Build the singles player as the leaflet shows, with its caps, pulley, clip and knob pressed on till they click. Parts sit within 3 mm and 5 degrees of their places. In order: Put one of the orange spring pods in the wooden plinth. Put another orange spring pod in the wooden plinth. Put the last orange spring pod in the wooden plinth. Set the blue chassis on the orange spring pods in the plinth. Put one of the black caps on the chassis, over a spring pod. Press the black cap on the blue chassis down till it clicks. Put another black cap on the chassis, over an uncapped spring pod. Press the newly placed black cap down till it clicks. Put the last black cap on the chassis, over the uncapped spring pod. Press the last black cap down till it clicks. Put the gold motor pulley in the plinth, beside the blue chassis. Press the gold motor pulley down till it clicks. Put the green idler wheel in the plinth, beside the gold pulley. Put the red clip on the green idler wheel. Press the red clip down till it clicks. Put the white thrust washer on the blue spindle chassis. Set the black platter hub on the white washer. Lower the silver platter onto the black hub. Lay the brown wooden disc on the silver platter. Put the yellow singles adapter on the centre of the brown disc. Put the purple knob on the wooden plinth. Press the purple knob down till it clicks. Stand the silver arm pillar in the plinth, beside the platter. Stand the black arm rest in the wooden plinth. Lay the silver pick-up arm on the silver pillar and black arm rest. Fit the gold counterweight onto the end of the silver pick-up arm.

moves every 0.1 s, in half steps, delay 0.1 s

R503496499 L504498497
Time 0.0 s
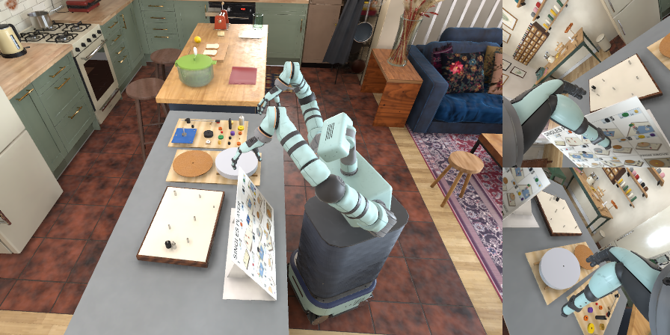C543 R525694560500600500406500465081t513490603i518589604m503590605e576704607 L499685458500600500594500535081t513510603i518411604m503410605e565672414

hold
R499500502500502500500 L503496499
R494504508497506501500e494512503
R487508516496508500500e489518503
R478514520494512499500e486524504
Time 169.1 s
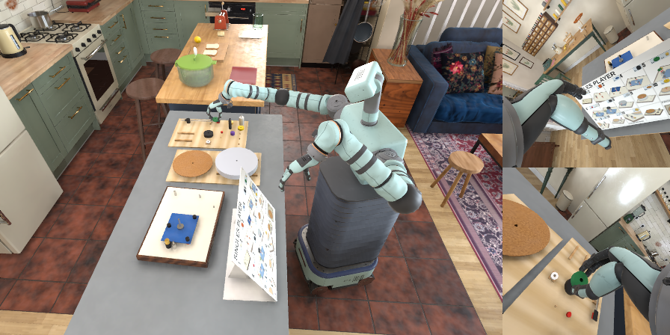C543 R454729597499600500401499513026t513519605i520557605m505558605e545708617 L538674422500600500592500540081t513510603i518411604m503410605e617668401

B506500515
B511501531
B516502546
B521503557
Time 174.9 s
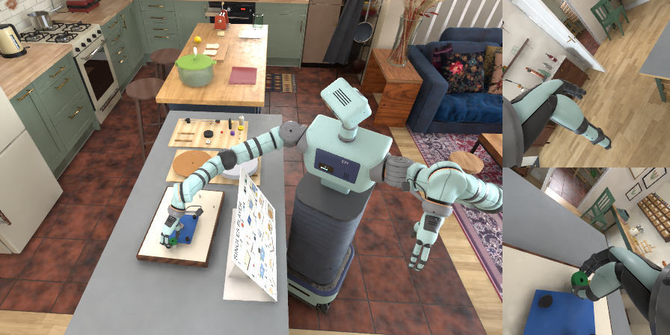C543 R429750417498600500440499420026t513519604i520557605m505558605e477718501 L610675361500600500536500593081t513510603i518411604m503410605e680668403

R504506502501500503500t500504499i500498500m500498499
R503508504t500501500i500499500m500499500
R501506503t500499500i500501500m500501500
Rt500499500i500501500m500501500
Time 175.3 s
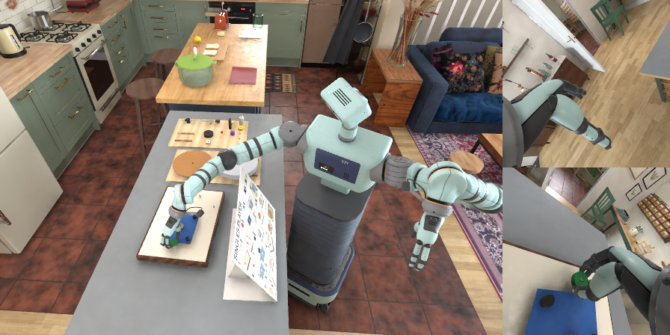C543 R429751417497600500441498420027t513519604i520557605m505558605e477719501 L610675361500600500536500593081t513510603i518411604m503410605e680668403

Rt500498500i500502500m500502500
Rt500498500i500503500m500503500
Rt500497500i500503500m500503500
R504486502t500498500i500503500m500504500
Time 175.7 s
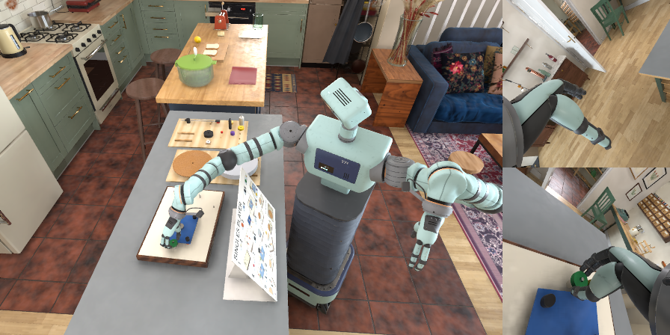C543 R429752417497600500440498420031t513517604i520560605m505561606e477719501 L610675361500600500536500593081t513510603i518411604m503410605e680668403

R504472502i500503500
R501458503m500501500
R501452503t500503500i500497500m500496499
R504458502t500505500i500495500m500494499
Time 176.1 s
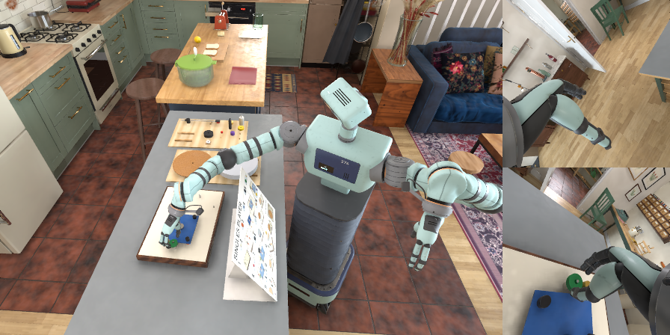C543 R429747417497600500441498420036t513515604i520563605m505564606e476717501 L610675361500600500536500593081t513510603i518411604m503410605e680668403

R504468502m500495500
R501482503t500504500i500496500m500496500
R501492503502500501500i500499500m500499500
Rt500505499i500498499m500498499
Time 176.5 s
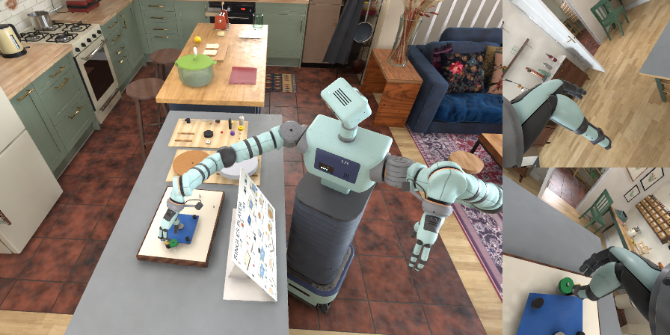C543 R429741417497600500441498420026t513520604i520558605m505558605e476714500 L610674361500600500536500593081t513510603i518411604m503410605e680668403

Rt500499500i500499500m500499500
Rt500503500i500498500m500498500
Rt499500500i500501500m500501500 B501501494
Rt500505500i500499500m500498500 B501501482
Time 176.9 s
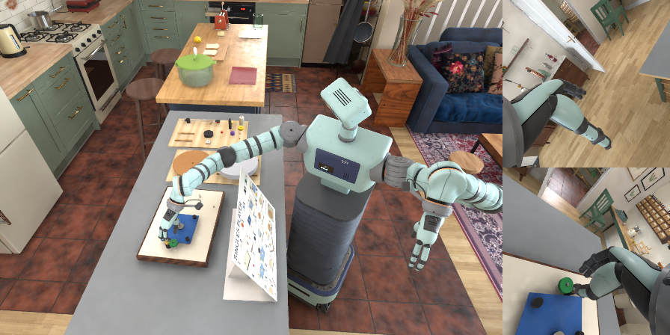C543 R429740417497600501441499420022t513522604i520556605m505557605e476713500 L610675361500600500536500593081t513510603i518411604m503410605e680668403

Rt500499500i500501500m500501500 B502502469
B503503458
B504504448
B505505439
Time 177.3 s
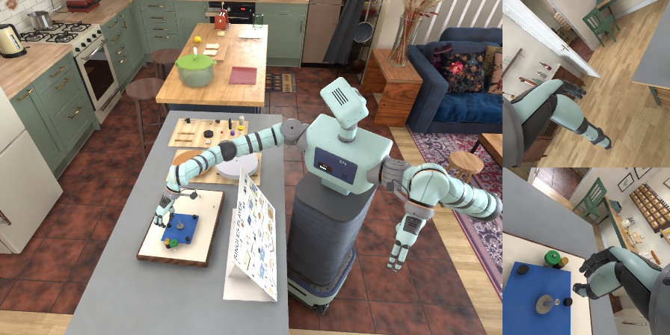C543 R420740435497600501432499427022t513522604i520557605m505557605e476713510 L594675360500600500546500589081t513510603i518411604m503410605e671668395

B506505432
B506505428
B505505426
B505505425
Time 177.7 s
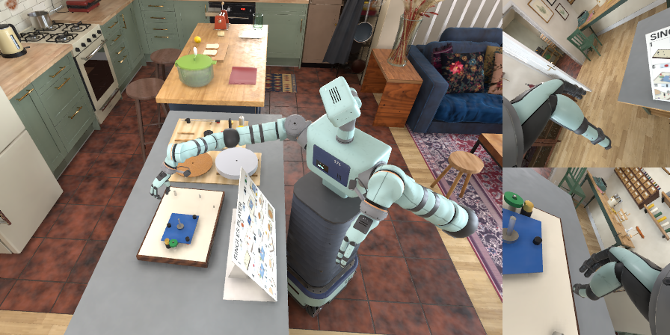C543 R409741473497600502418499443023t513522604i520557605m505557605e479713533 L563675362500600500563500577081t513510603i518411604m503410605e647668381

B506505428
B506505432
B505505439
B504504448
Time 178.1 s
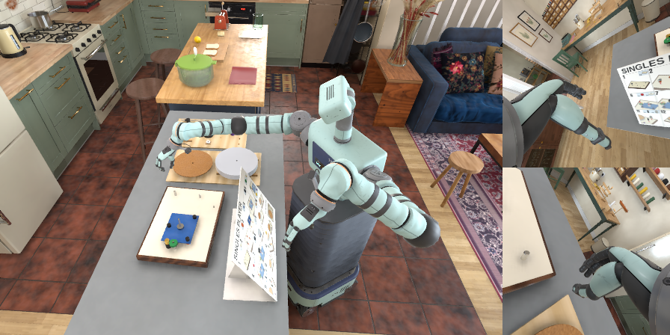C543 R406741514498600502408499462023t513522604i520557605m505557605e488713558 L533674373500600500579500562081t513510603i518411604m503410605e618668373

B503503458
R504496502 B502502469
B501502482
B500501492
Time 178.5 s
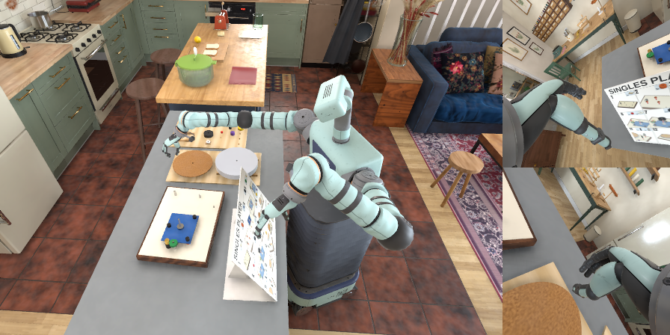C543 R408741535498600502404499473023t513522604i520557605m505557605e495713571 L517674380500600500585500552081t513510603i518411604m503410605e600668370

B500501491
L503498499 B500502480
B501503468
B501505457
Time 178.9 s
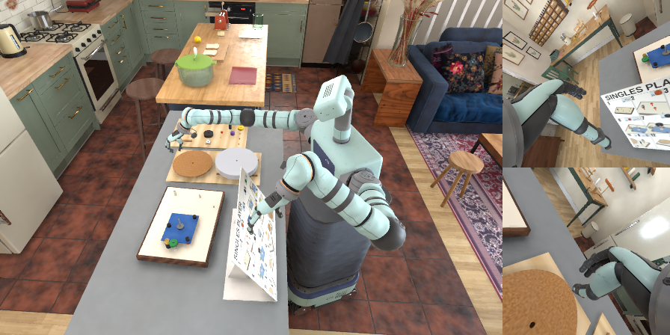C543 R410740544498600503403499478023t513522604i520557605m505557605e499713575 L512675384500600500588500548081t513510603i518411604m503410605e594668370

B501506446
B501507438
B501507432
B501508427
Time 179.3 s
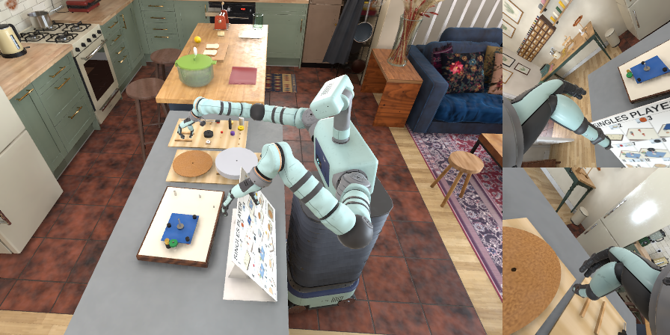C543 R421741574499600503400499495023t513522604i520557605m505557605e512713589 L493675399500600500595500532081t513510603i518411604m503410605e574668371

B501508425
B501508426
B501507430
B501507435
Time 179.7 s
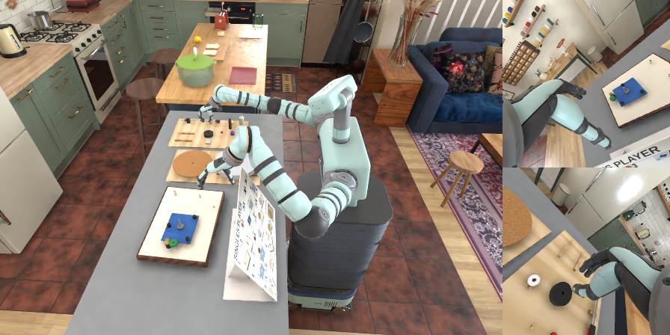C543 R443741611499600503402499517023t513522604i520557605m505557605e535713604 L474675424500600500600500510081t513510603i518411604m503410605e546668378

B501507441
B501505450
B501504461
B500503473
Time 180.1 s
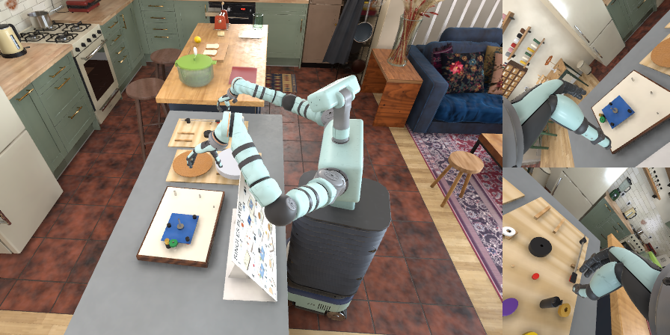C543 R465740634500600503406499534023t513522604i520557605m505557605e556713612 L463675445500600500600500493081t513510603i518411604m503410605e525668388

B500502485
hold
hold
hold
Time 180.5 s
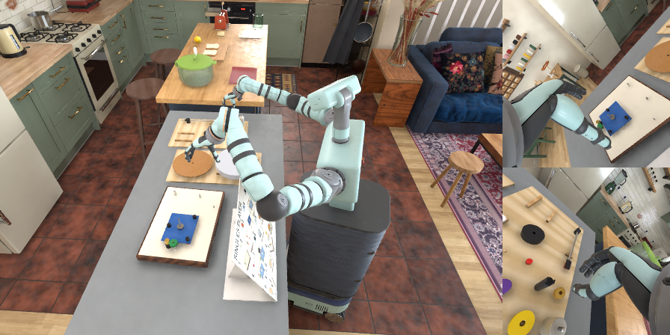C543 R470741639500600503407499538023t513522604i520557605m505557605e562713614 L461674450500600500599500489081t513510603i518411604m503410605e519668392

hold
hold
R497496489500504500500
R488498475500510500500
R480500457499518502500
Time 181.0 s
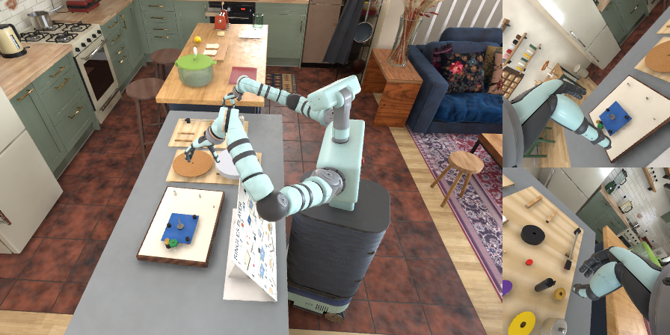C543 R470741639500600503407499538023t513522604i520557605m505557605e561713614 L461675450500600500599500489081t513510603i518411604m503410605e519668392

R471506444497526501500
R466522436497532501500
R467538439497534501500
R475550453499530502500
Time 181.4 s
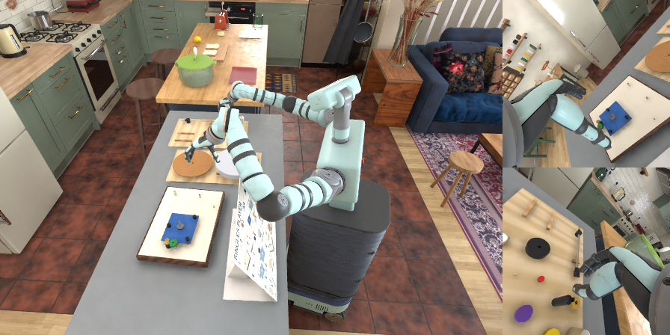C543 R463744627500600502417499555023t513522604i520557605m505557605e555715609 L461675450500600500599500489081t513510603i518411604m503410605e519668392

R485554469500528500500
R495550484498524499500
R501540494499516502500
R502530496499508502500
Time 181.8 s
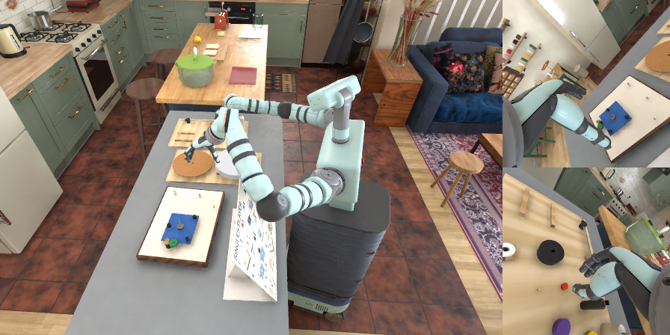C543 R459755620501600500431500572023t513522604i520557605m505557605e550720601 L461675449500600500599500489081t513510603i518411604m503410605e519668392

R503520499500504500500
R504510500
hold
hold
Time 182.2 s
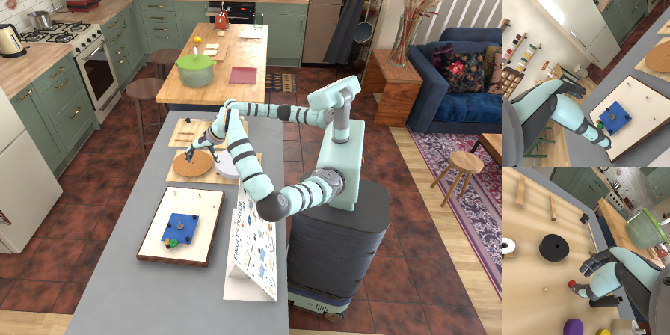C543 R458761619500600500434500575023t513522604i520557605m505557605e549722600 L461675449500600500599500489081t513510603i518411604m503410605e519668392

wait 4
R504496500
hold
hold
hold
R503504499
R503512499
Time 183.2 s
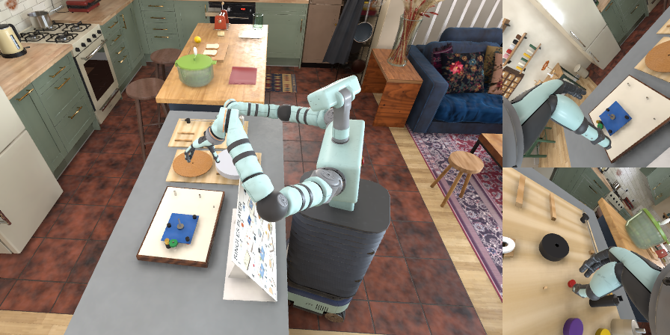C543 R459761620500600500434500575023t513522604i520557605m505557605e549722600 L461675450500600500599500489081t513510603i518411604m503410605e519668392

R503518499
R504520500499500502500
R504516502
R504510502t500502500i500499500m500498500
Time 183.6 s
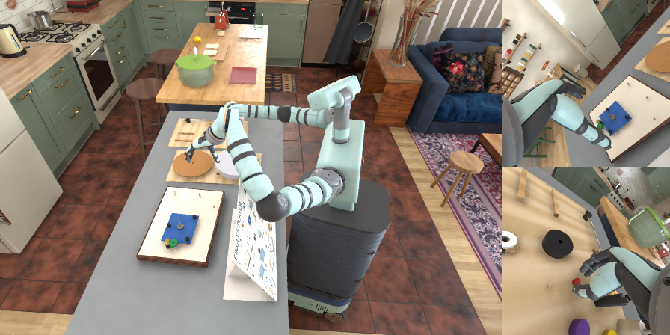C543 R459765619500600500434500575023t513522604i520557605m505557605e550724600 L461675449500600500599500489081t513510603i518411604m503410605e519668392

R503504499t500504500i500496500m500496500
R503500499
Rt500503500i500496500m500496500
Rt500503500i500496500m500496500
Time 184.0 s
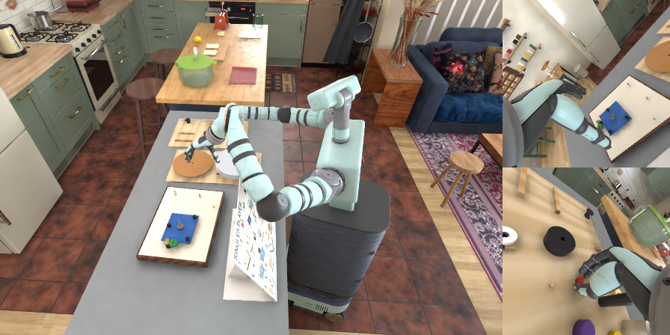C543 R459767620500600500434500575017t513525604i520554605m505554605e550724599 L461675449500600500599500489081t513510603i518411604m503410605e519668392

Rt500503500i500496500m500496500
Rt500503500i500496500m500496500
Rt499503500i500496500m500496500
Rt499499500i500496500m500501500
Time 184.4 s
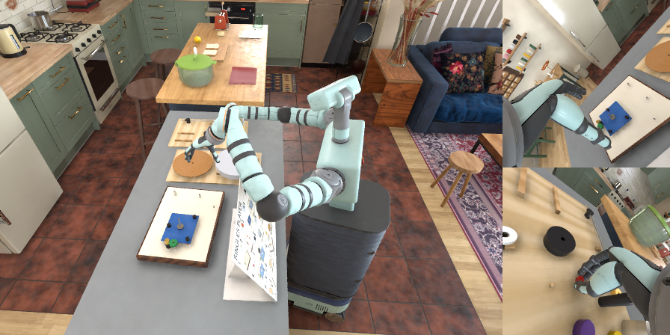C543 R459767620500600500434500575010t513528604i520550605m505550605e550724599 L461675449500600500599500489081t513510603i518411604m503410605e519668392

Rt500501500i499500500m500499500
Rt500503499m500498499
Rt501504499
Ri500499499
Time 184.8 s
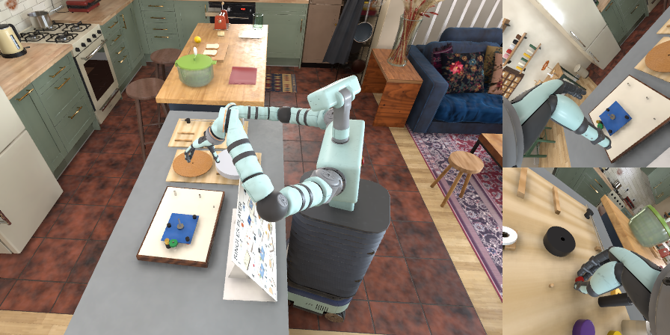C543 R459767620500600500434500575009t513527604i519549605m505549605e550724599 L461675449500600500599500489081t513510603i518411604m503410605e519668392

hold
hold
R503494499t500503499i500499500
R503490499
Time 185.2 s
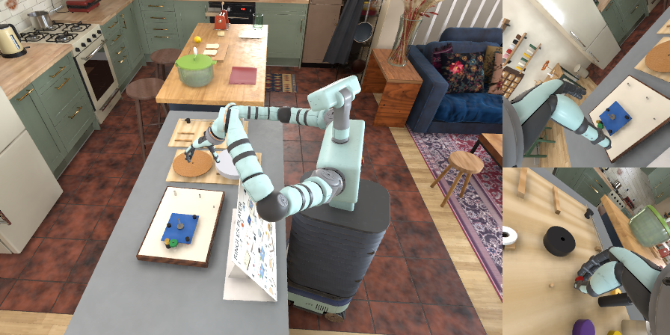C543 R459767620500600500434500575008t513528604i520549605m505549605e550724599 L461675449500600500599500489081t513510603i518411604m503410605e519668392

R504480500
R504468500
R504452500500492500500
R507438504500482500500i500499500
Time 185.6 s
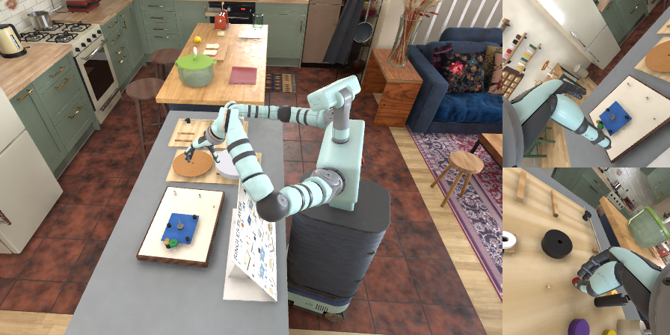C543 R459763620500600500434500575006t513530604i520548605m505548605e550723600 L461675450500600500599500489081t513510603i518411604m503410605e519668392

R512430516500476500500t499499501m500499500
R510452515500482500500t499502501i500496500m500496500
R506482506m500496501
Rt500504500i500496500m500496500
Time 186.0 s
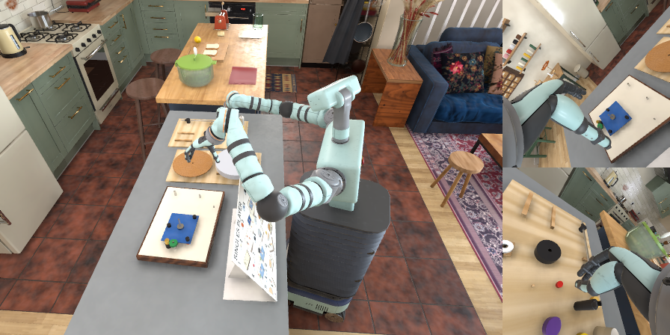C543 R460751622500600500424500565004t513530604i520547605m505546605e552719604 L461674449500600500599500489081t513510603i518411604m503410605e519668392

Rt500502500i500499500m500501500
R500500496500502500500t500493500i500509500m500510500
R499504490500506500500t500488500i500514500m500514500
R498514487500512500500t500490500
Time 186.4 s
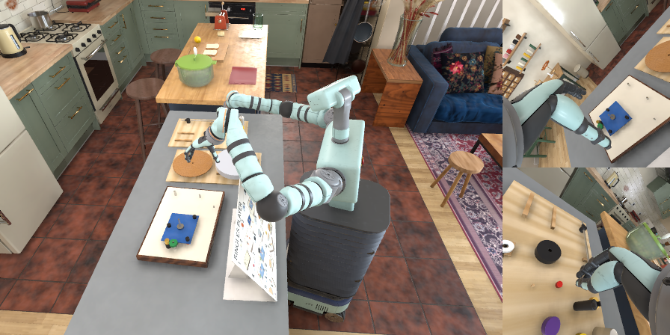C543 R460752622500600500424500565002t513532604i520545605m505547605e552719604 L461675450500600500599500489081t513510603i518411604m503410605e519668392

R497524489500516500500m500505500
R499528493500516500500
R502528496500514500500
R503522499
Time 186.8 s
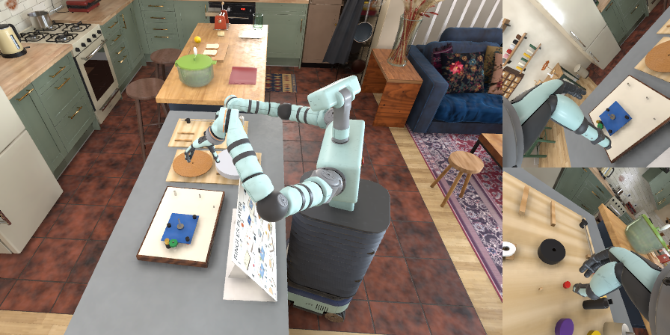C543 R459756620500600500430500571022t513522604i520557605m505557605e550721601 L461675449500600500599500489081t513510603i518411604m503410605e519668392

R503514499
R503506499
R503502499
hold
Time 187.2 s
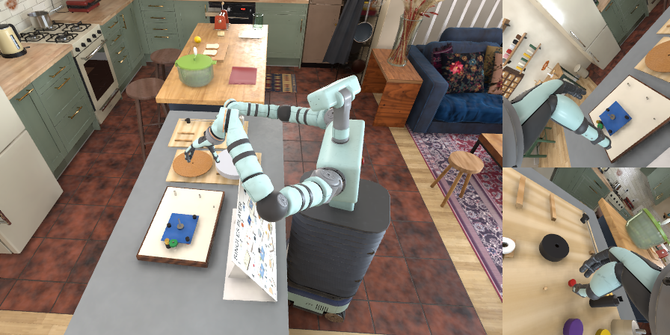C543 R459761620500600500433500575023t513522604i520557605m506557605e549722600 L461675450500600500599500489081t513510603i518411604m503410605e519668392

hold
R502508501500502500500
R502520501
R502524501
